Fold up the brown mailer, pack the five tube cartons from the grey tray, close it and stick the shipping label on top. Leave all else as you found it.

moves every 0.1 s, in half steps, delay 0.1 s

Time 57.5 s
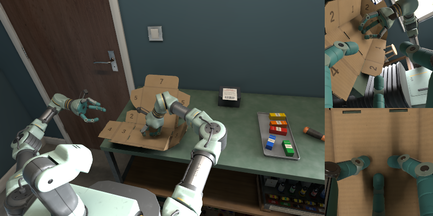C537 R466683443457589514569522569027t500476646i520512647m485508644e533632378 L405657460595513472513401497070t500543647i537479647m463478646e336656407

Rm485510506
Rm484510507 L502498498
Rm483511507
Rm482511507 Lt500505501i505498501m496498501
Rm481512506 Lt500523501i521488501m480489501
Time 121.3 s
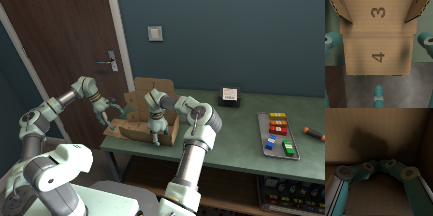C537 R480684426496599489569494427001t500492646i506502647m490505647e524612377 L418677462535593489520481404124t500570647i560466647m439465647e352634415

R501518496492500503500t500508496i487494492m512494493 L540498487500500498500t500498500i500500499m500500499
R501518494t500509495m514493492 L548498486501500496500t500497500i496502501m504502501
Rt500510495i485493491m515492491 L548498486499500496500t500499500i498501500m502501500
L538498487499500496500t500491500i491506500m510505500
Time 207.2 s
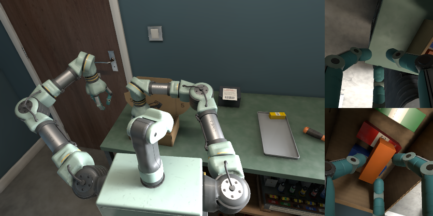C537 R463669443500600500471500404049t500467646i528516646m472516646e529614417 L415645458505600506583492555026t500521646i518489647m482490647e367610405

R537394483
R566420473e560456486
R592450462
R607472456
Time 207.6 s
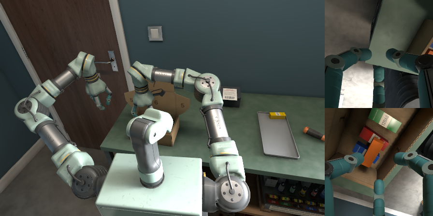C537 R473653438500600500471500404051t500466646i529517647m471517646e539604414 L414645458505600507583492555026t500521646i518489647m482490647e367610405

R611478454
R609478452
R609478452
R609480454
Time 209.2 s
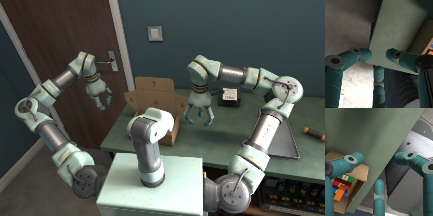C537 R527644417500600500471500404051t500466646i529517647m471517646e591600392 L414645458505600507583492555026t500521646i518489647m482490647e367610405

R615524542504494499500
R619524542504494499500
R617524542504494499500
R615524542504494499500
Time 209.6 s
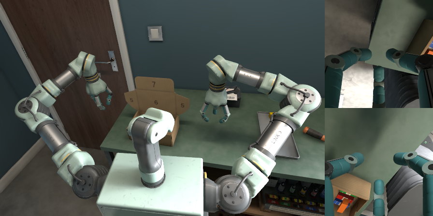C537 R547648424500600502474502403051t500466646i529517647m471517646e601604384 L415645458505600507583492555026t500521646i518489647m482490647e367610405

R615524542504494499500
R617524542504494499500
R617524542506496499500
R617524542506496499500
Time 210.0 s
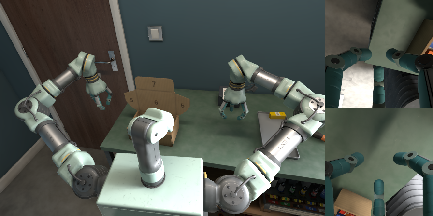C537 R572654434500600505478505403051t500466646i529517647m471517646e611610374 L415645458505600507583492555026t500521646i518489647m482490647e367610405

R615524542506494499500
R615524542504494497500
R615524542504494497500
R615522542506494497500
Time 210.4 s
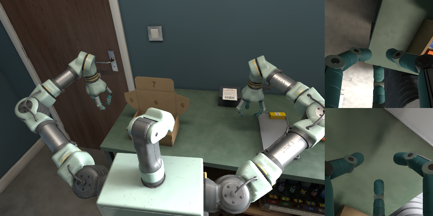C537 R593659442501600508482508402051t500466646i529517647m471517646e614614371 L415645458505600507583492555026t500521646i518489647m482490647e367610405

R615522542
R615524542506496499500
R615524542504494499500
R613522541506494497500
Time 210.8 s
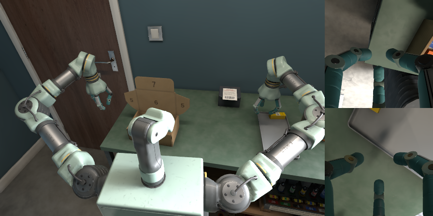C537 R615664450501599511485511402051t500466646i529517647m471517646e614617374 L415645458505600507583492555026t500521646i518489647m482490647e367610405

R606520540504494497500
R596520537504496497500
R573514528504496499500
R538506515
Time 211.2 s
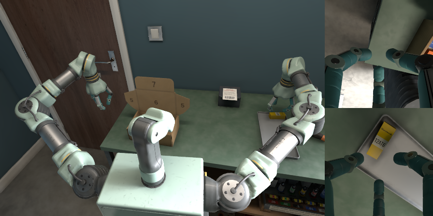C537 R632667456501599513488513402051t500466646i529517647m471517646e611619381 L415645458505600507583492555026t500521646i518489647m482490647e366610405

hold
hold
R498496498
hold
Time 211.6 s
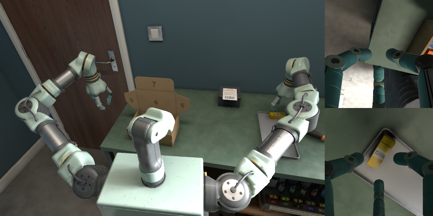C537 R635668458501599514489514402051t500466646i529517647m471517646e608621385 L415645457505600507583492555026t500521646i518489647m482490647e366610405

R498498498
hold
R499502496
R501528496500498500500t500504499i495497499m504497499
R501558494500496500500t500502500i499500500m501499500
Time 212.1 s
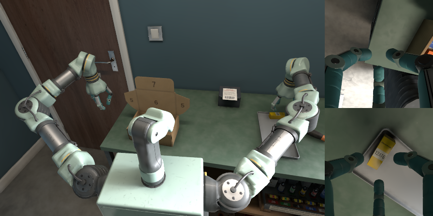C537 R635669458501599514489514402050t500467646i529516646m472516646e609621384 L415645458505600507583492555026t500521646i518489647m482490647e366610405

R501574494t500503499i496498499m504498499
R501566496t500499501i501501501m499501501
R500540498
R498516498
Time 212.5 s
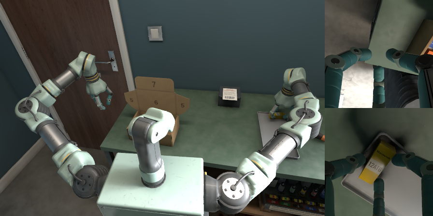C537 R636682457501599513490513401047t500468647i527516647m473516647e612628383 L415645458505600507583492555026t500521646i518489647m482490647e366610405

hold
Rt500505500i496497500m504498500
Rt500506500i495497500m505497500
Rt500506500i495497500
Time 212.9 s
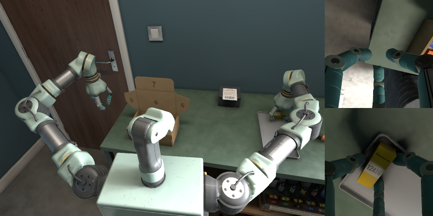C537 R636682457501599514490514401043t500470647i525514647m475515647e612628382 L415645458505600507583492555026t500521646i518489647m482490647e366610405

Rt500500499i495497500m505497500
Ri495497500m505497500
Rt500498500i494497500m505497500
Ri494497499m505497499
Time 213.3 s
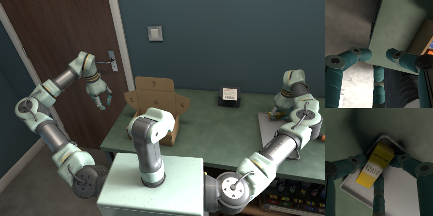C537 R636682457501599514490514401035t500470646i520512647m480512647e612628382 L415645458505600507583492555026t500521646i518489647m482490647e366610405

Ri494497499m505497499
Ri494496500m505497500
hold
Ri495496499m502499500
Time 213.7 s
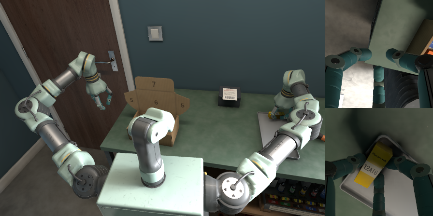C537 R636682457501599514490514401028t500469647i515509648m485509647e612628382 L415645458505600507583492555026t500521646i518489647m482490647e366610405

Ri494496499m499500500
Ri493495499
hold
Ri493495498
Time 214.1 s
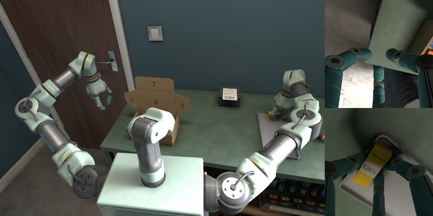C537 R636682457501599514490514401027t500468647i511508648m484509647e612628382 L415645458505600507583492555026t500521646i518489647m482490647e366610405

Ri493494498
Rt500505498i494495496m505498498
Rt500509497i491493494m509495496
Rt500513496i488491491m512493494
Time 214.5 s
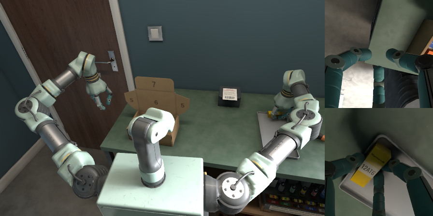C537 R636682457501599514490514401022t500468647i507508647m488507646e612628383 L415645458505600507583492555026t500521646i518489647m482490647e366610405

hold
Rm505496497
Ri493490494
hold
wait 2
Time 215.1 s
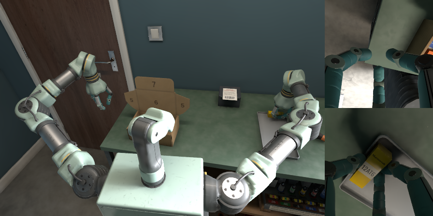C537 R636682457501599514490514401018t500469647i505508646m491506644e612628382 L415645458505600507583492555026t500521646i518489647m482490647e366610405

hold
L496498499
R496496497
hold
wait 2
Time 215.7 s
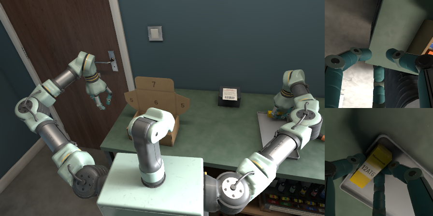C537 R635682457501599514490514401018t500469647i505508646m491506644e612628382 L414645458505600507583492555026t500521646i518489647m482490647e366610405

R499450496
R497406496500502500500i494489495
R479378493
R457388486500504500500
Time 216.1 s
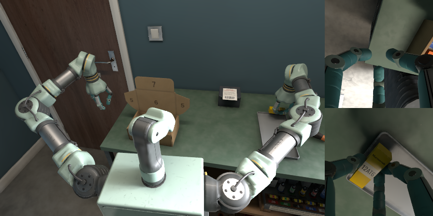C537 R635669457501599514489514402018t500469647i505508646m491506644e609621383 L415645458505600507583492555026t500521646i518489647m482490647e366610405

R425420476500504500500
R402456467500504500500
R386482463500504500500
R380492462500506500500m504495497
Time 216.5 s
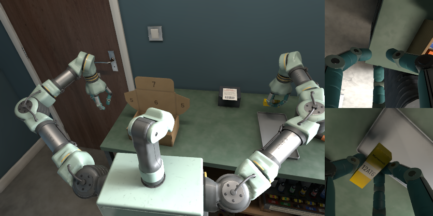C537 R619659452502599514487514402018t500469647i505508646m491506644e613615375 L414645458505600507583492555026t500521646i518489647m482490647e366610405

R376494463
R376494461500504502500
R376494461500504502500
R376496461498506502500
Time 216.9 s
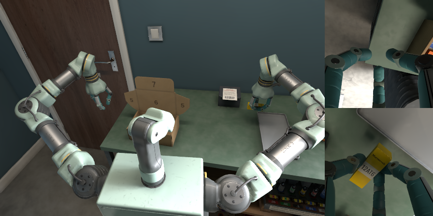C537 R596658446503599514484515402018t500469647i504508646m491506644e615615371 L414645458505600507583492555026t500521646i518489647m482490647e366610405

R376496463
R376496463500504500500
R376496461500504500500
R376494461500506502500
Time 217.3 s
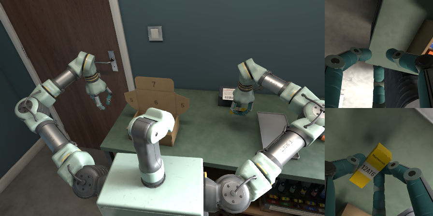C537 R573658439504599514481515403018t500469647i504508646m491506644e612613375 L414645458505600507583492555026t500521646i518489647m482490647e366610405

R378494461500506502500i495489495m503495497
R378494463500506502500
R378496461
R376496461500504502500
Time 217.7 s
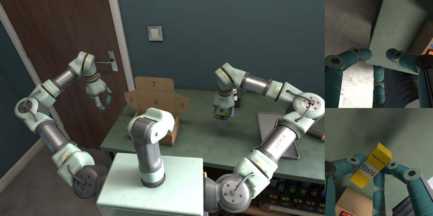C537 R550657433504599514478514404018t500469647i505507646m491505644e604611384 L414645458505600507583492555026t500521646i518489647m482490647e366610405

R378496463500504502500
R377496469500506502500
R375500481
R376504495500504500500
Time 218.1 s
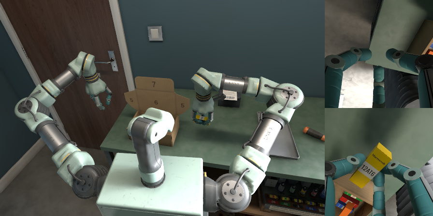C537 R527657427504599514475514404018t500469647i505507646m491505644e591608397 L414645458505600507583492555026t500521646i518489647m482490647e366610405

R375510512
R378514524500504502500
R379516530
R383516533500504502500t500512496i496488495m503495498
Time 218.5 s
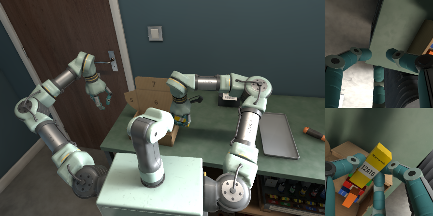C537 R504660431504599513473514405018t500469647i505507646m491505644e570608409 L414645458505600507583492555026t500521646i518489647m482490647e366610405

R382516535
R387514533
R420510522502502500500
R462504509
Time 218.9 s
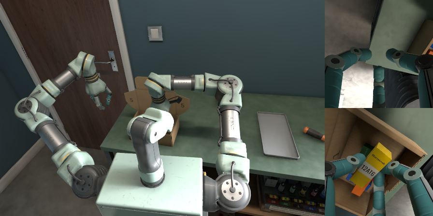C537 R483663437505599513472514405017t500469647i505507646m491505644e550609415 L414645458505600507583492555026t500521646i518489647m482490647e367610405

hold
hold
hold
hold
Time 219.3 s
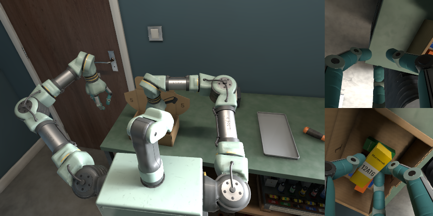C537 R483663438504599513471514405017t500469647i505507646m491505644e549609415 L414645458505600507583492555026t500521646i518489647m482490647e367610405

hold
hold
hold
hold
R504536499
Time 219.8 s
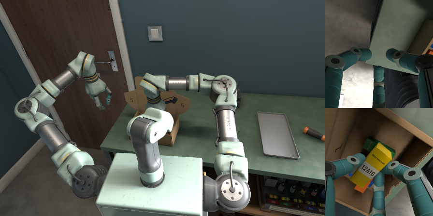C537 R483663438504599513471514405017t500469647i505507646m491505644e549609415 L414645458505600507583492555026t500521646i518489647m482490647e367610405

R502570498i497489496m502495498
R502576498
R502550498t500509497i497492497m501497499
R502524498t500503499i499497499m500499499
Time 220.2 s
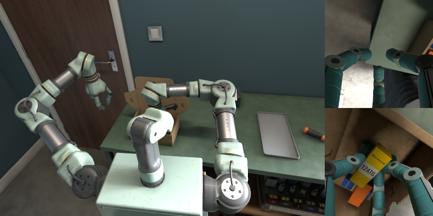C537 R483675438504599513471514405018t500469647i505507646m491505644e549617418 L414645458505600507583492555026t500521646i518489647m482490647e367610405

Rt500499500i501500500m499500500
Rt500498500i502501500m498501500
Rt500497500i503501500m497502500
Rt500496500i504502500m496502500
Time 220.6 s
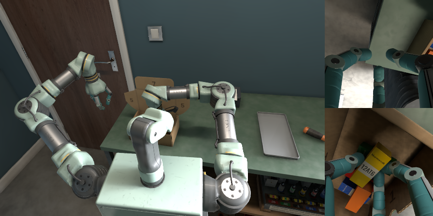C537 R483676438504599513471514405022t500466647i507509646m489506644e550617418 L414645458505600507583492555026t500521646i518489647m482490647e367610405

Rt500493500i515506500m487507502
Rt500497499i518507500m487507502
Rt500501500m489506502
Rt500505500
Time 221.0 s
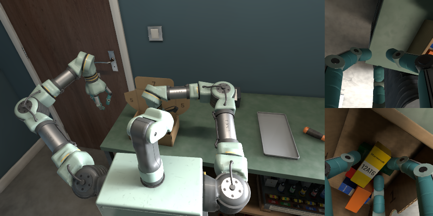C537 R483676438504599513471514405043t500461647i520514646m478512646e550617418 L414645458505600507583492555026t500521646i518489647m482490647e367610405

Rt500507500i504501500m497502500
Rt500506500m498501500
hold
hold
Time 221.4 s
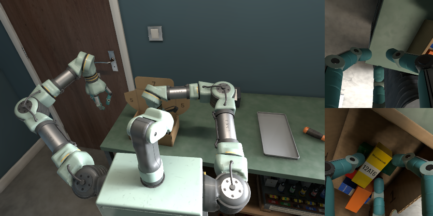C537 R483676438504599513471514405045t500468647i526515646m474515646e550617418 L414645458505600507583492555026t500521646i518489647m482490647e367610405

hold
hold
hold
L503496496
L504496497
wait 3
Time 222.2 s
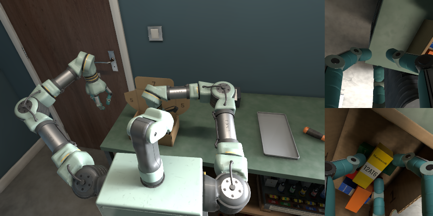C537 R483676438504599513471514405045t500469647i526515646m474515646e550617418 L414645458505600507583492555026t500521646i518489647m482490647e367610405

R501478496498514502500
R501456496497528504500
R500442498495538505500
R502440498495540505500
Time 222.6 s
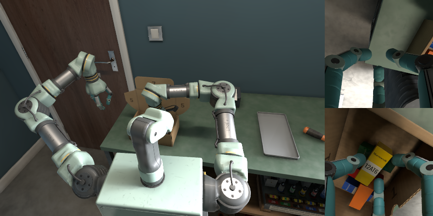C537 R483672438504599512461512409045t500469647i526515646m474515646e549614418 L415645458505600507583492555026t500521646i518489647m482490647e367610405

R504442499495540505500
R507444495497540506500t500504500i497498500m503498500
R511448493497540506500t500504499i497498499m504498499
R517452490497542506500t500503500i498499500m502499500
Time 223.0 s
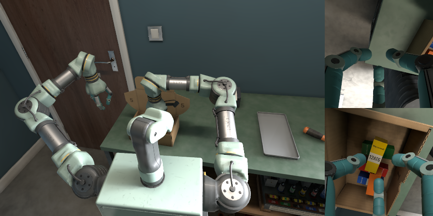C537 R483661438503600508438508422042t500471647i525515646m475514646e549610416 L414645458505600507583492555026t500521646i518489647m482490647e367610405

R526458487495542505500t500503499i497498499m503499499
R533464482495540505500t500506498i494496498m506497498
R539470479495540505500t500501500i499499500m501499500
R544472476497540506500t500503499i497498499m504498499
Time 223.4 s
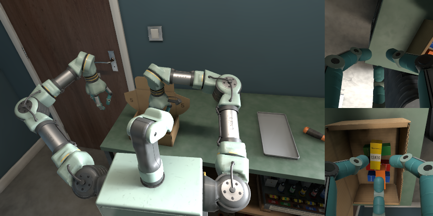C537 R488654435501600505420504440031t500476645i520512645m479512645e555607414 L414645458505600507583492555026t500521646i518489647m482490647e367610405

R546474474495540505500t500497502i503502502m497501502e545508492
R546474474495540505500t500497501
R548476474495540505500t500497501m497502501
R546478476495538505500
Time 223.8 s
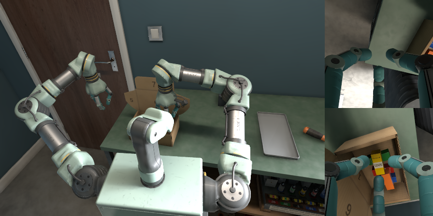C537 R496650431499600502407500463035t500474647i522513646m478512647e563608412 L415645458505600507583492555026t500521646i518489647m482490647e367610405

R531484482497526504500
R515492490
hold
hold
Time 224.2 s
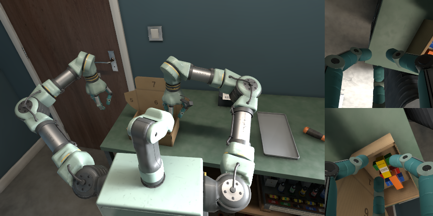C537 R501647428497600501403497477037t500473647i523513647m477513646e568608410 L415645458505600507583492555026t500521646i518489647m482490647e367610405

R500498498
hold
R502498498 L504496497
R504498499 B499501499
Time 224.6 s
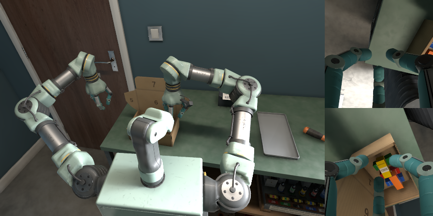C537 R501648429497600501403497477037t500473647i523513647m477513646e567608410 L414645458505600507583492555026t500521646i518489647m482490647e367610405

R506498501 L506498499 B498503499
R508498501 L506498499 B498505498
R508496501 L508498499500498500500 B498506498
R512498504500498500500 L510496499 B497506497
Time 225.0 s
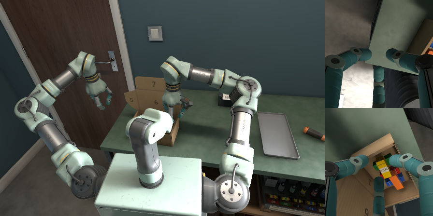C537 R500648429497600501403497477037t500473647i523513647m477513646e567608409 L414645458505600507583492555026t500521646i518489647m482490647e366610405

R513498506 L512496500 B496507496
R518498504 L514496498500498500500 B496508496
R518496504500498500500 L514496498 B496509496
R517498506 L516498500500498500500 B495510495
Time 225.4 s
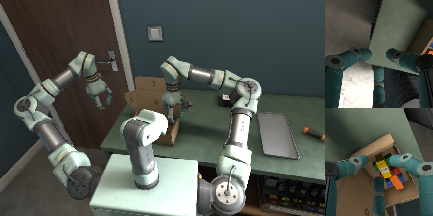C537 R501647428497600501403497477037t500473647i523513647m477513646e566608406 L414645457505600506583492555026t500521646i518489647m482490647e364609407

R519498509500498500500 L518498502500498500500 B494511494
R521498509500498500500 L520498501 B494512494
R523496509500496500500 L520496501502498500500 B494513494
R523498509 L520496503502496500500 B493514494
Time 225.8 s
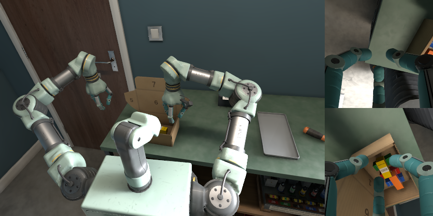C537 R501648428497600501403497477037t500473647i523513647m477513646e564608402 L415645458505600506584492554026t500521646i518489647m482490647e362609409

R523498511 L520498503 B493514494
R525498509502498500500 L522496501500496500500 B493514493
R527496512502496500500 L524496501 B493515493
R529498512 L526496501500498500500 B492515493
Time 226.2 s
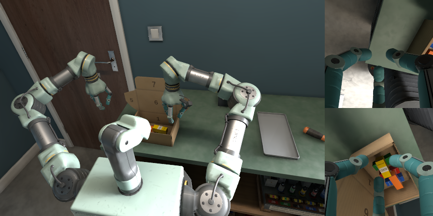C537 R500648428497600501403497478037t500473647i523513647m477513646e562608397 L415645458505600507583492555026t500521646i518489647m482490647e360608411

R527498512500496500500 L522498501500496500500 B492515493
R525498509 L522498501 B492515492
R527498512500496500500 L524496501500496500500 B493516492
R527498512 L524498503 B493516492
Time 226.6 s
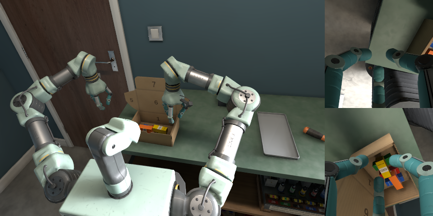C537 R500647428497600501403497478037t500473647i523513647m477513646e560608392 L414645457505600506583492555026t500521646i518489647m482490647e358608413

R526498514500496500500 L524498503500496500500 B492516493
R527498512 L524498503 B492515493
R527496510500496500500 L522496499 B493515493
R527498510 L524496501502498500500 B493515493
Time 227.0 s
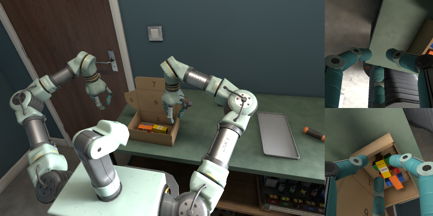C537 R500647428497600501403497478037t500473647i523513647m477513646e555607386 L414645458505600506584492554026t500521646i518489647m482490647e356608416

R525498511 L524498503500496500500 B493514493
R523498509502498500500 L520496503 B493513493
R523496509502496500500 L520496501500498500500 B494513494
R523498509 L520496499502498500500 B494513494
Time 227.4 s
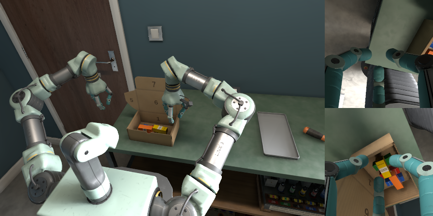C537 R500648428496600501403497478037t500473647i523513647m477513646e552607381 L415645458505600506584492554026t500521646i518489647m482490647e355607418

R519498509 L518498500 B494512495
R517498506500498500500 L516498500500498500500 B494510495
R518498504 L514498500500496500500 B495509496
R518498504500498500500 L514498500 B496509496
